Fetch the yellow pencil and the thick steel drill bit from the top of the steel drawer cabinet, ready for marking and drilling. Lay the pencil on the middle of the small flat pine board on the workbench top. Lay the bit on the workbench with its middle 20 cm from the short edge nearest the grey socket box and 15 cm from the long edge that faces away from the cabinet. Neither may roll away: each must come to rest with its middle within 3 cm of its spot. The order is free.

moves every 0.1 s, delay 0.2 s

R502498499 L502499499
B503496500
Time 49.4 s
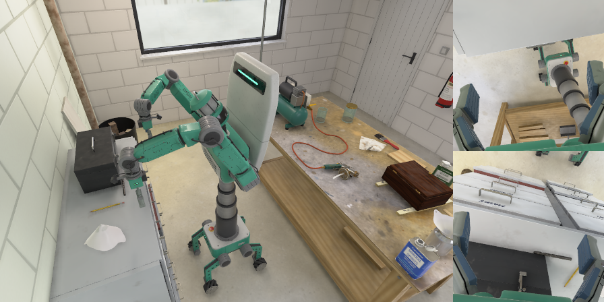C538 R386717567500600500542500409116e409658649 L405712447500600500458500591116e486638466

B512487500
B522475500
B530466500
L493499509 B533463500
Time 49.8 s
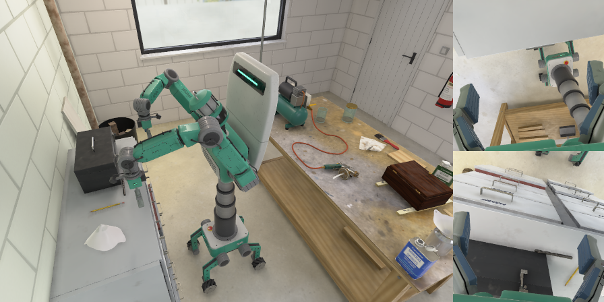C538 R381716568499600501542501409116e403658651 L400712447499600501458499591116e479638469

B531466500
R502499504 B523474500
B513487500
hold
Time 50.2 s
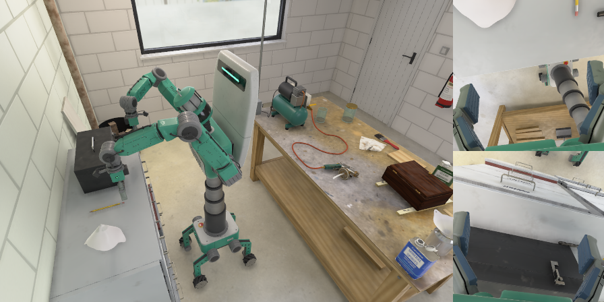C538 R360718580501600499542499409116e385658660 L379712460501600499458501591116e461638478

hold
hold
hold
hold
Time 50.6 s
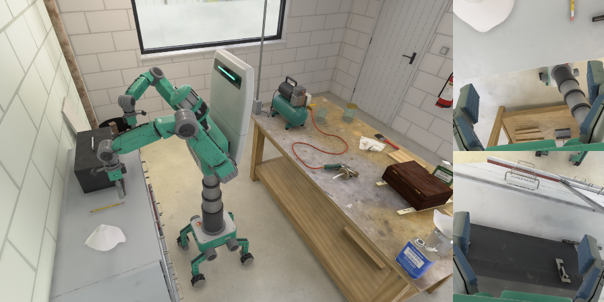C538 R362716577500600500542500409116e384656657 L381712456500600500458500591116e461637475

hold
hold
hold
hold
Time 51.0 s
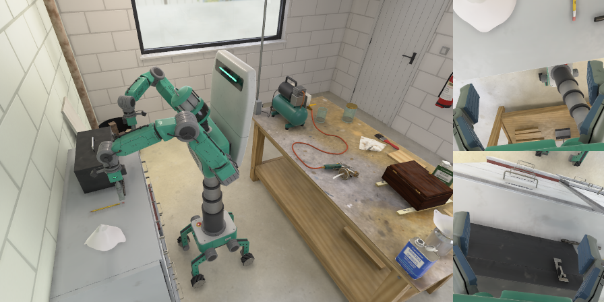C538 R360717578500600500542500409116e384658660 L379712458500600500458500591116e460638477

R502498497500501500480 L501500498500500500460 B500500500
R504499493500504500500 L496505500500500500460
R505501490500507500500 L489511505500500500460
R505503485500511500500 L481518510500501500500
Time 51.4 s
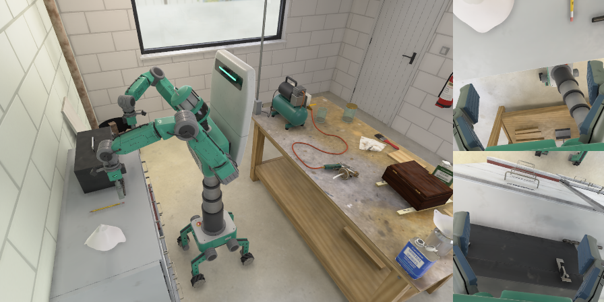C538 R361717578500600499539499408116e384657659 L378713458500600500458501591116e459638478

R506505481500514500500 L474523512500501501460
R507505478500517500500 L470527513500501501460
R508505477500518500500 L469528514501501501460
R509505477500519500500e499491475 L469529515501501501460
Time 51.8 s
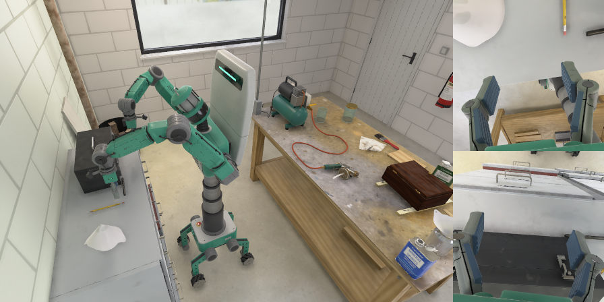C538 R363720570500600500520500402096e384653651 L367723463501600500459501591076e448645479

R509505477500519501500e499493475 L469530515500501501460
R509505477500518501500 L472533514500501501473
R509505477500518500500 L475536512
R509505476500518500500 L479539509
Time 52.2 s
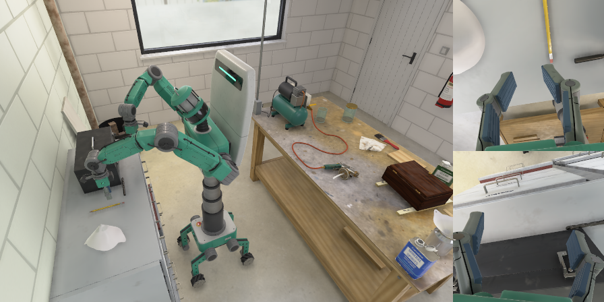C538 R366723560500600501491500400096e385648640 L353737470501600500461500592036e434658481

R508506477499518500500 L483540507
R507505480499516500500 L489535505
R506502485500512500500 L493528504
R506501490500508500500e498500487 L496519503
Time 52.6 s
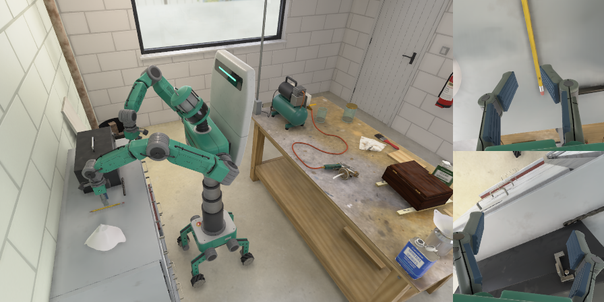C538 R368726551500600500465500406096e388644629 L345754473501600500461500592031e425671482

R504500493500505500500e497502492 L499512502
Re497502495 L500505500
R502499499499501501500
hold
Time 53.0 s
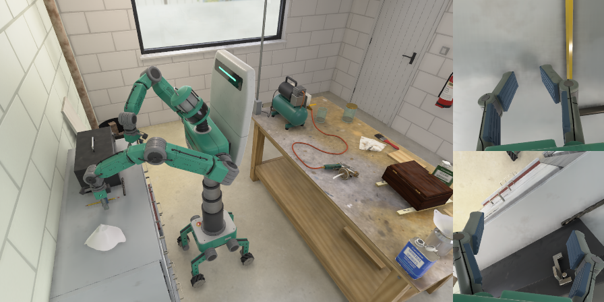C538 R369726547501600501457501410096e388644625 L343761475500600500461500592031e422675482

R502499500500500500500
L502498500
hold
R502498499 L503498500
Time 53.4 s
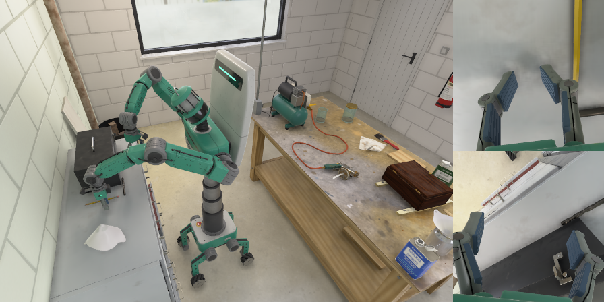C538 R369727547500600500457500410096e388644625 L343761474500600500461500592031e422675482

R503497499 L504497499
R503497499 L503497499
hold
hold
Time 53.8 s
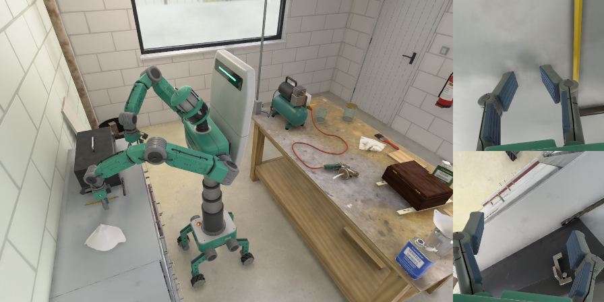C538 R370726547500600500457500410096e388644625 L343760474500600500461500592031e423674482

L497499505500501500500
L491498510e491517500
L486498515500501500500e488524500
L483499517e486530504
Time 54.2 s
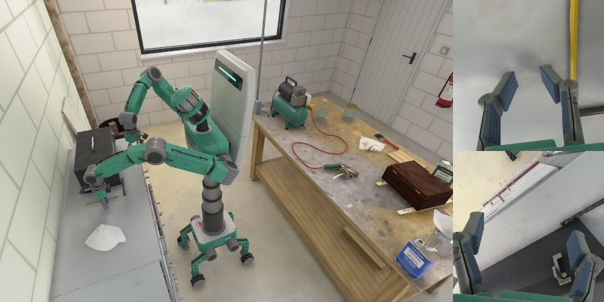C538 R370726547500600500457500410096e388644625 L341760477500600500462500592031e422677483

L483499517500501500500
L486499515
L491499511
L495499507
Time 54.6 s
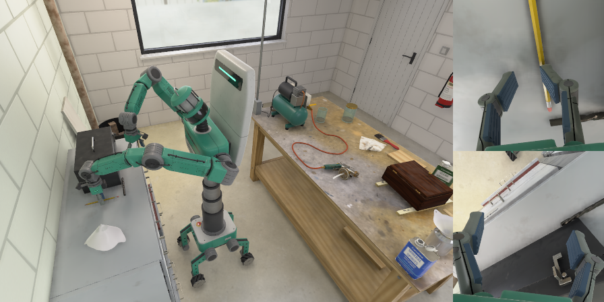C538 R370726547500600500457500410096e388644625 L333760484501600500463500593031e417688486

L499498503
hold
hold
hold
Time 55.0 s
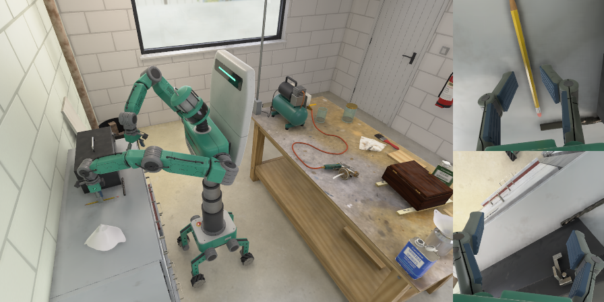C538 R370726547500600500457500410096e389644625 L331760486500600500463500593031e416691487

hold
hold
hold
L503499499
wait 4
L503501500499501500500
L503504500
L503505501500500500500
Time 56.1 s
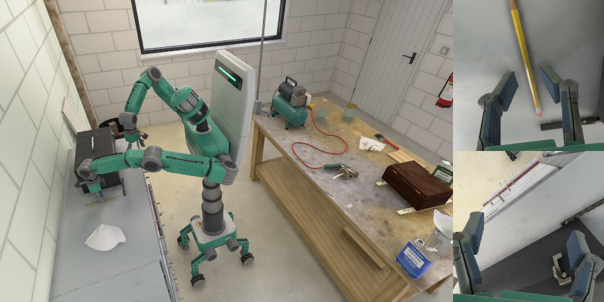C538 R370726547500600500457500410096e389644625 L331761486500600500463500593031e416691487

L502504501
L502503500
L503503499
L503504499
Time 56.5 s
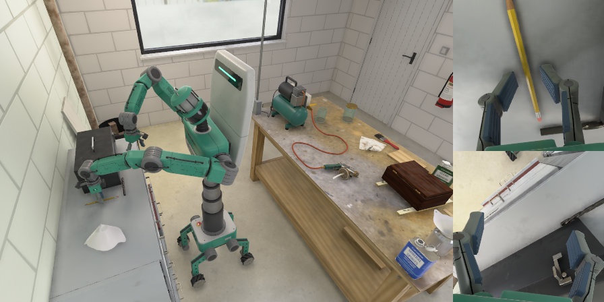C538 R370726547500600500457500410096e389644625 L331763486500600500463501593031e415692487

L503504500
L503506500
L502499499
hold
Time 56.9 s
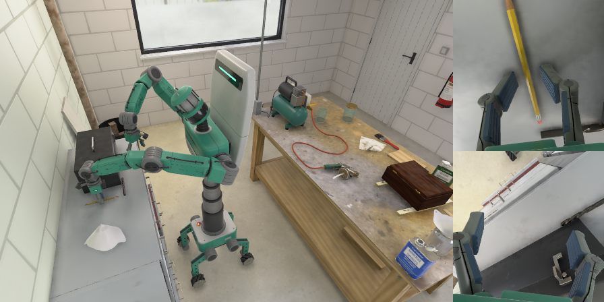C538 R370726547500600500457500410096e388644625 L331764486500600500463500593031e415692487

hold
L503499500
hold
hold
L503500500
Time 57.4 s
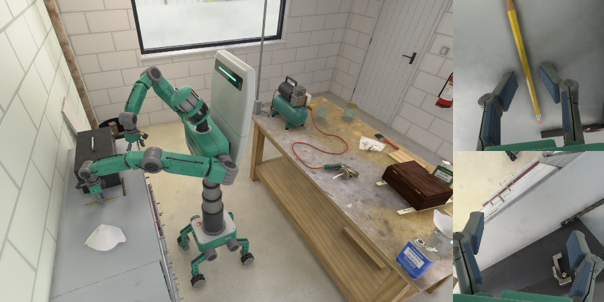C538 R370726547500600500457500410096e388644625 L331764486500600500463500593031e415693487

L503501500500500500469
hold
hold
hold
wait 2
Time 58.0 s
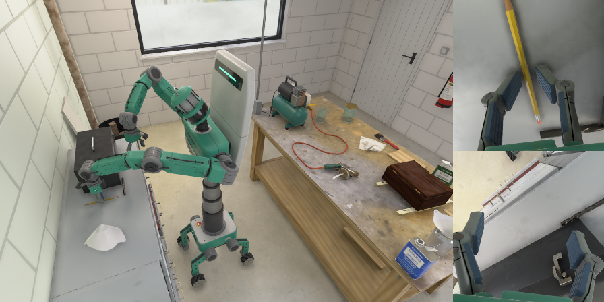C538 R370726547500600500457500410096e388644625 L331764486500600500463500593007e415693487

L503499498
L503496498
L503490499
L503480499
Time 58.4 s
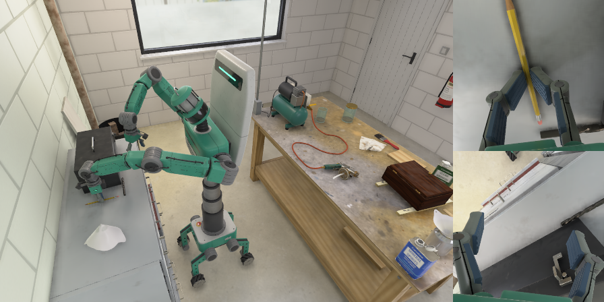C538 R370726547500600500457500410096e388644625 L331764486501600500463500593007e415692487

R502498499500501500497 L504472499
R502500495500504500500 L506463497
R501503489500507500500 L510458495
R500506483500511501500 L521460488
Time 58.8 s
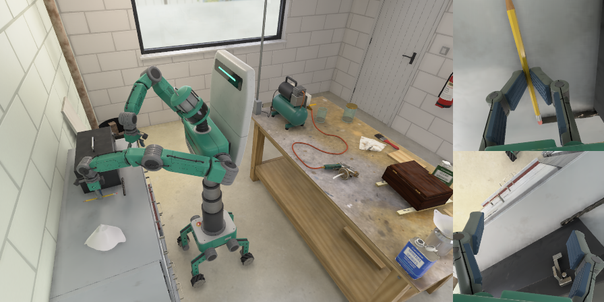C538 R370726546500600500455500411096e389644624 L332753486500600499463501593007e417687487

R500508479500514501500 L533467483
R501509475500517500500 L541475479
R501510473500518500500e499505469 L544482478
R500510473500518501500e499506469 L545487477
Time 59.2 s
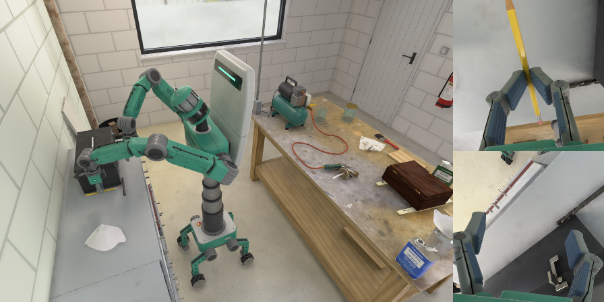C538 R369730538500600500438501422093e390643613 L344739479500600499463500593007e428666484

R499511474500518501500 L545488477
R499511477499519500500 L545487477
R499511480499519500500 L545486477
R498512483499518501500 L545487477
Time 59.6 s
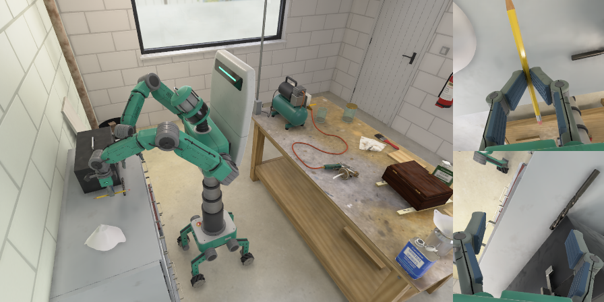C538 R368736527500600501418501442093e391645600 L363734470500600500463500593007e443649479

R497515484499517501500 L545487477
R493527485500511500500e491518476 L545487477
R490539485e483526475 L544487478
R489540491e484525480 L543488478
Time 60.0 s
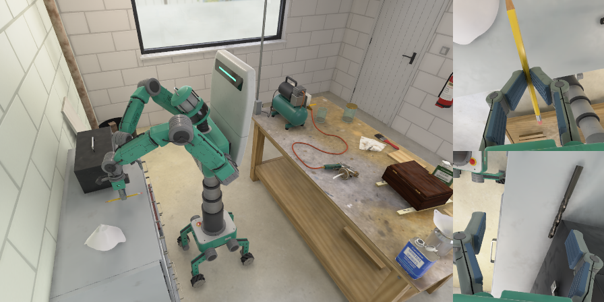C538 R366744519500600500407500463093e391649590 L382729459499600500463500593006e459639474

R491532498e488519487 L542488478
R495521502499499501500e491513493 L537488483
R497513503 L530489488
R498506502 L521493491
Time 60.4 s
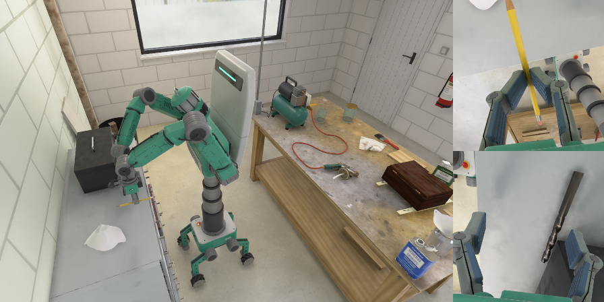C538 R362759516500600501407501463093e386657583 L400725450499600500463500593006e475633470

L512495494
L506497498
hold
hold
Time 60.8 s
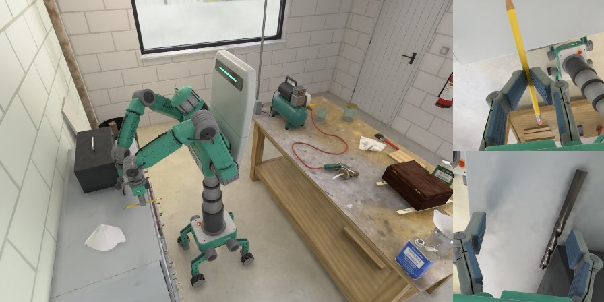C538 R362761516500600500407500463093e386658583 L406723447500600500463500593006e480632469

hold
hold
R501499502
R500499503 L499498503
R500498503
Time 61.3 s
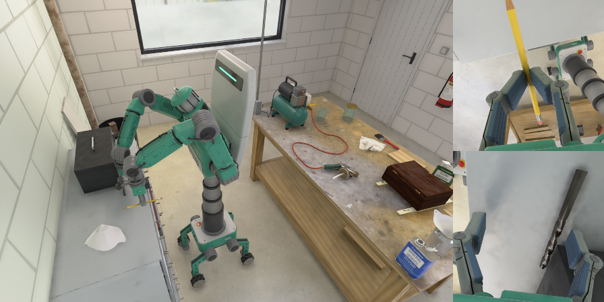C538 R362761516500600500407500463093e386658583 L406723447500600500463500593006e480632469

hold
L500498502
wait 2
R500500502
R500503503
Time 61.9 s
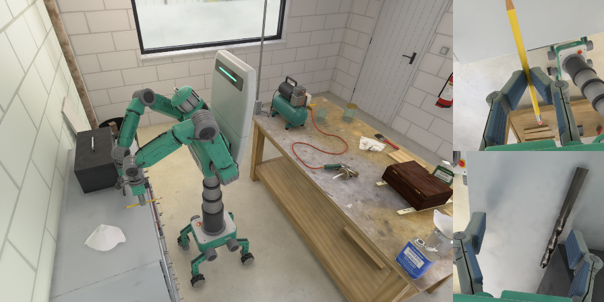C538 R362761517500600500407500463093e386658583 L406723447500600500463500593006e480632469

R500505504
R500506504500499500500
R501505503
R501504503499499500500
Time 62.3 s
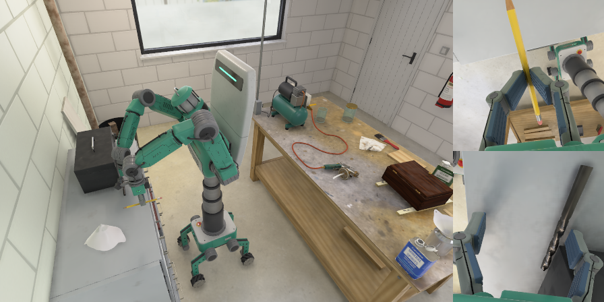C538 R361763518500600500407500462093e385659583 L406723447500600500463500593006e480632469

hold
hold
R500499501500500500460
R500499501500500500460
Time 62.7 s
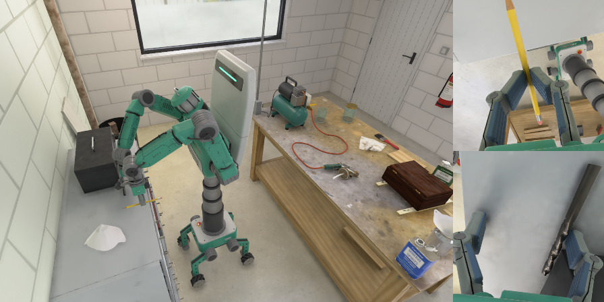C538 R361764518500600500408500461093e384659583 L406723447500600500463500593006e480632469

R501499501500500500460
R501498502500500500460
R500499502500500500460
R501501502500500500460
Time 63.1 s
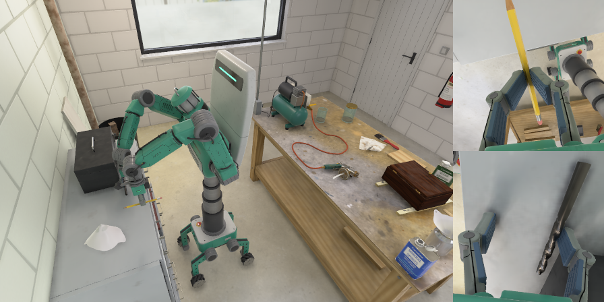C538 R361764518500600500408500461053e384659583 L406723447500600500463500593006e480632469

R500501502500500500460
R500501501500500500490
R501501502500500500490
R501501501500500500488
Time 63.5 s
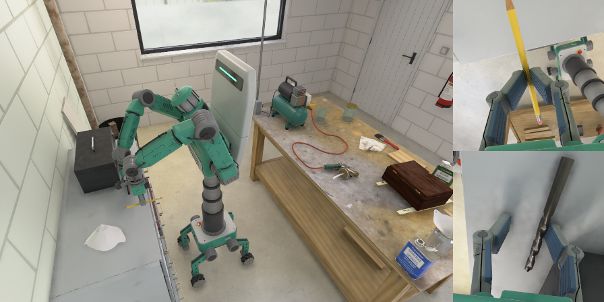C538 R361764518500600500408500461020e384659583 L406723447500600500463500593006e480632469

hold
hold
hold
hold
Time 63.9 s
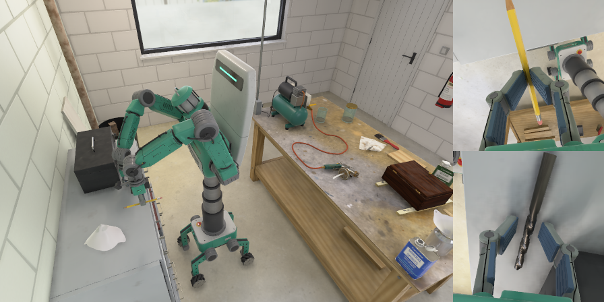C538 R361764518500600500408500461012e385659583 L406723447500600500463500593006e480632469

R501501502
R501498502
R501494502500500500490
R501486501
R501476501
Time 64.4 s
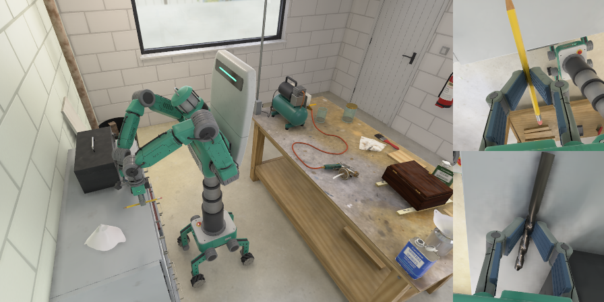C538 R361764518500600500408500461011e385659583 L406723447500600500463500593006e480632469

R502467503e503490512
R501459505500500500496e504487516
R499455510e506485519
R498455517500500500496e506484523
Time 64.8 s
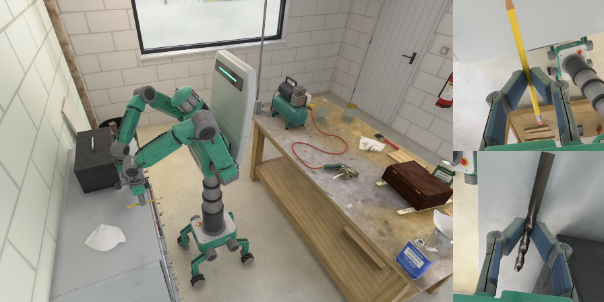C538 R362751519500600500408500461010e387654588 L406723447500600500463500593006e480632469

R498462522
R496471523
R496481519
R498487513
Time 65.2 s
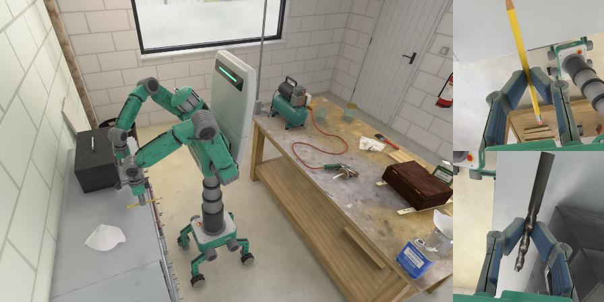C538 R360735527500600500408500461010e391646599 L406723447500600500463500593006e480632469

R499492508500500500500
hold
hold
hold
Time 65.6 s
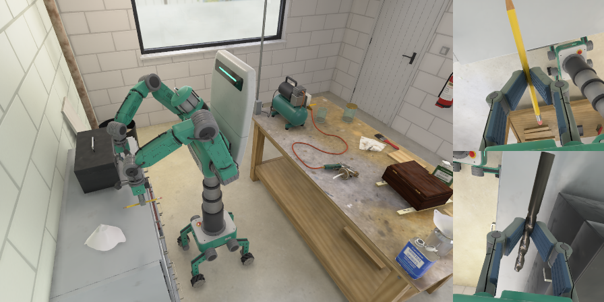C538 R359731530500600500408500461010e391645603 L406723447500600500463500593006e480632469

R501498501
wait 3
B500499500
B499496500
B498493500
B497489500
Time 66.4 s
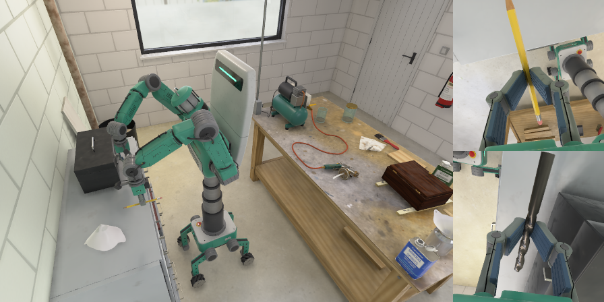C538 R359731530500600500408500461010e391645603 L406723447500600500463500593006e480632470

B496485500
B494481500
B493477500
B493474500
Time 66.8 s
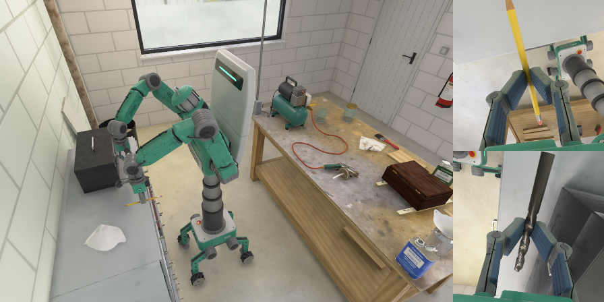C538 R359731535500600500408500461010e390645610 L405723453500600500463500593006e479632477

B492471500
B490468499
B489465499
B489461500
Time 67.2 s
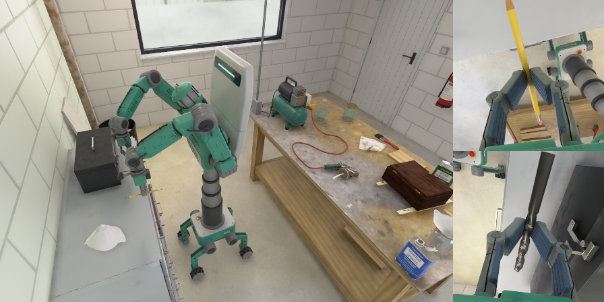C538 R356731548500600500408500462010e388645623 L403723465500600500463500593006e477632490

B488458500
B487455499
B486452499
B485449500
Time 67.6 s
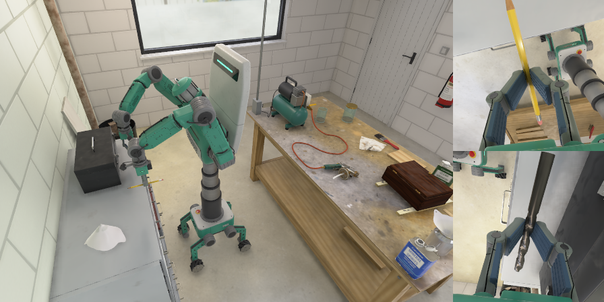C538 R354731566500600500408500462010e386645642 L400723483500600500464500593006e474632508

B485447500
B484445499
B483442499
B482439499
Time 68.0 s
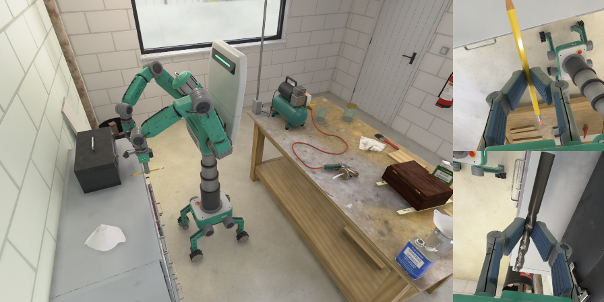C538 R350731589500600500408500462010e382645666 L396723507500600500464500593006e470632532

B482437500
B482436500
B481434499
B480433499
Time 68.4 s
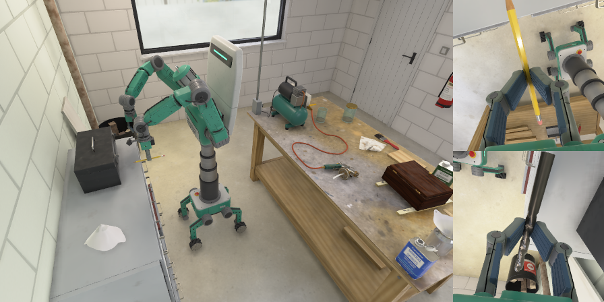C538 R347731617500600500408500462010e378645694 L392723534500600500464500593006e466632560

B480432499
B480430499
B480429499
B479428500
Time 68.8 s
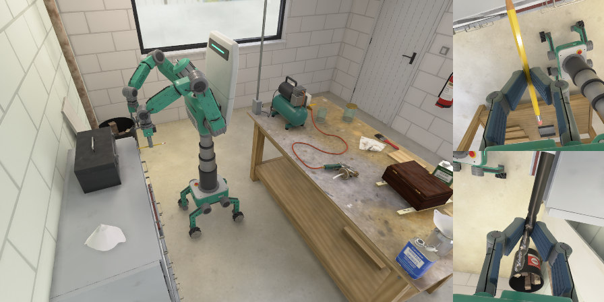C538 R342731648500600500407500462010e374645725 L388723565500600500464500593006e461632590

B479428500
B479427499
B479427499
B478427499
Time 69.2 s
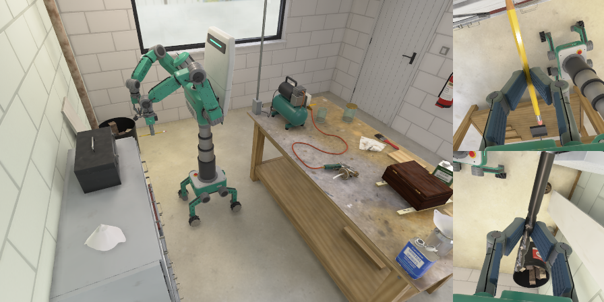C538 R337731681500600500407500462010e369645757 L383723597500600500464500593006e456632623

B478427499
B479428499
B480428500
B480429500
